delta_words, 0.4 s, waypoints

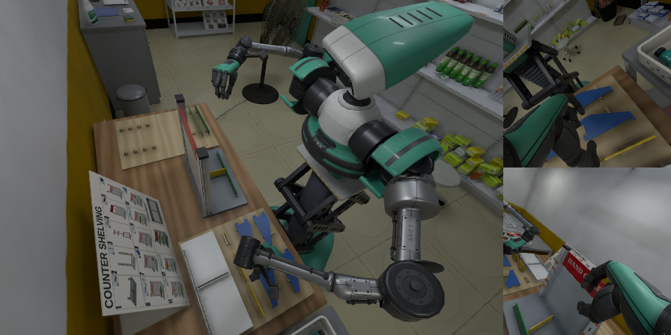R -60 488 782, -12 85 -50, -47 -50 -73, 24, tips 15 28 124, 23 66 125, 6 66 125, -10 40 66, -21 39 60. L 113 760 229, -11 99 -12, -85 -16 -50, 34, tips 15 -13 109, 15 -80 111, 6 -44 75, -10 -40 66, -22 -39 60. Base. Camera 1582, 7 75 66, 100 -9 0

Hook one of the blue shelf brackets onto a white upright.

R right 0 close 1l500500500 L right 16 down 20 near 13 tipaway 6 cw 14 tipright 7 close 1t500500500i499500500m500500500r500500500l500500500 B500500500
